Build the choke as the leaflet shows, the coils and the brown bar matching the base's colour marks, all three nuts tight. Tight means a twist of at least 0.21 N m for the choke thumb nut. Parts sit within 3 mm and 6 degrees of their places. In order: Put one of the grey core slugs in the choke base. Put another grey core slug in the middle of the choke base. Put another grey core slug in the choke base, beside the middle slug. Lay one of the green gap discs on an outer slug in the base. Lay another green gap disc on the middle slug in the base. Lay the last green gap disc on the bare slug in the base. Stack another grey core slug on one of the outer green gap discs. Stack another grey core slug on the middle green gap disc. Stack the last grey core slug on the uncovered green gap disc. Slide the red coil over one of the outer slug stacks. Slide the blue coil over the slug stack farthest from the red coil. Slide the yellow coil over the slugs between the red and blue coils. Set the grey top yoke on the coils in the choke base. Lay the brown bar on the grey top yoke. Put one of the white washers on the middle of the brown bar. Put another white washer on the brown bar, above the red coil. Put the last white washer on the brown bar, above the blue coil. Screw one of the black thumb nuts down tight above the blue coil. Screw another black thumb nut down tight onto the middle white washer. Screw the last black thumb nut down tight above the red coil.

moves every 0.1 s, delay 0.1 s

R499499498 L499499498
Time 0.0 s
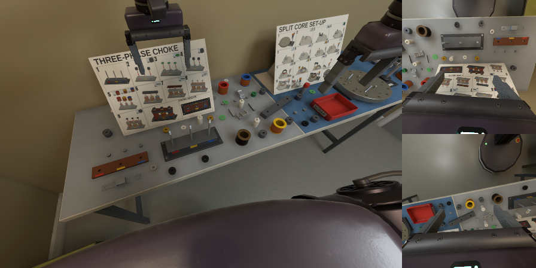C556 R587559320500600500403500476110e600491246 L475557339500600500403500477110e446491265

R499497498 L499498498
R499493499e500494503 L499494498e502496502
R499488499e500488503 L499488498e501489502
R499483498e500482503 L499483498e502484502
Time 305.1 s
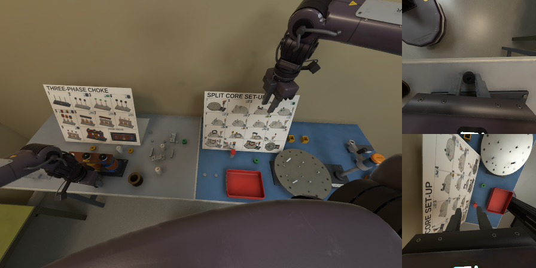C556 R562600345500600500524500403033e608523288 L380675296500600500402500518027e372559237

hold
L501497499
L501487499
L500475499e497487493
L500461499
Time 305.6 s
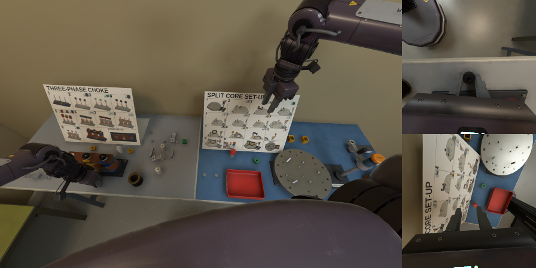C556 R562600345500600500524500403033e608523287 L380672296500600500402500518026e371558236

L500452500500501500500
L498455502500506500500
L496463504500511500500
L493473507499514500500
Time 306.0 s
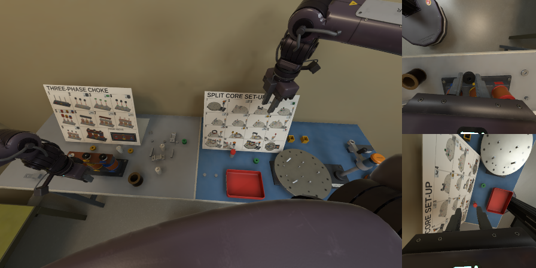C556 R562600345500600500524500403033e608523288 L380654296500600501402500522026e369552230

L492481510499517500500
L492485510500519500500
L491485510501519500500
L491485508500518500500
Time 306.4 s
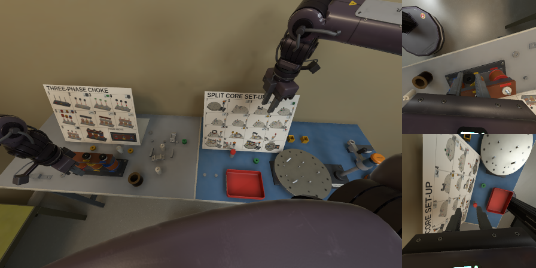C556 R562600345500600500524500403033e608523288 L376644300500600500411500546026e370549231

L492486509500518500500e502492512
L492490509500518501500
L491494510500518501500
L492496509500518500500
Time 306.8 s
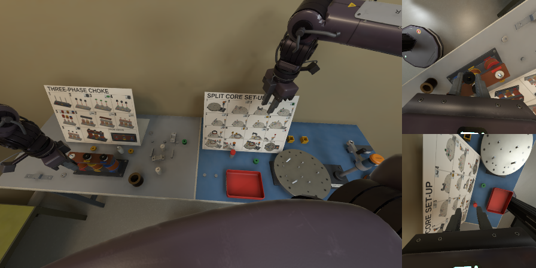C556 R562601345500600500524500403033e608523288 L372640305500600500427500569026e370547235

L492495509501518500500
L492495509501518500500
L492496509500518500500
L492496509500518501500
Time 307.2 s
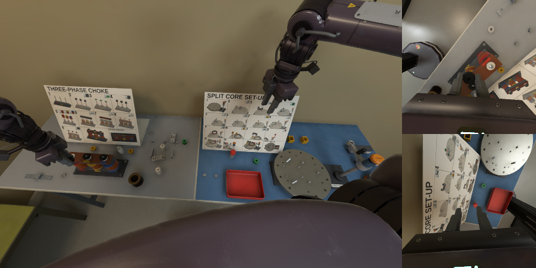C556 R562601345500600500524500403033e608523287 L368638309500600500450500586026e372547239

L491496509500518501500
L492496509500519500500
L492496509501519500500
L492495509501518500500e508494517
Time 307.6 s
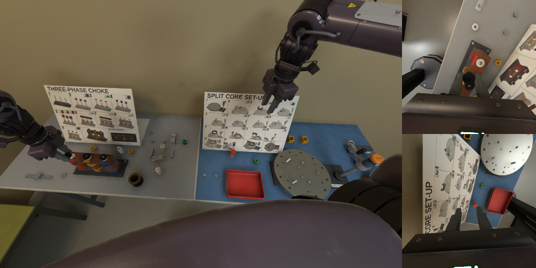C556 R562601345500600500524500403033e608523287 L364637314500600500477500597026e373546244

L492495508500517500500
L494496507500514501500
L496497505500510501500
L498498501500505500500
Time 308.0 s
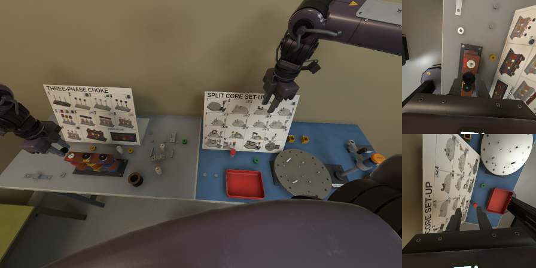C556 R562600345500600500524500403033e608523287 L361635318500600500500500600026e376543249

hold
hold
hold
L498505499
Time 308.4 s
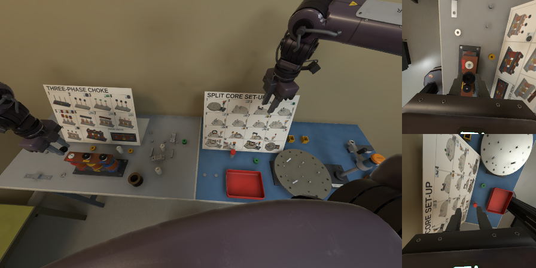C556 R562600345500600500524500403033e608523287 L360634319500600500507500600026e376542249

L495511499
L495515499
L495515499
L498511499
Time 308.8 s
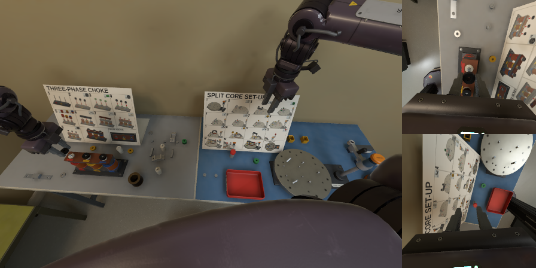C556 R562601345500600500524500403033e608523287 L358639319500600500507500600026e377545251

L500507499
L501506499
L501506498
L501505498
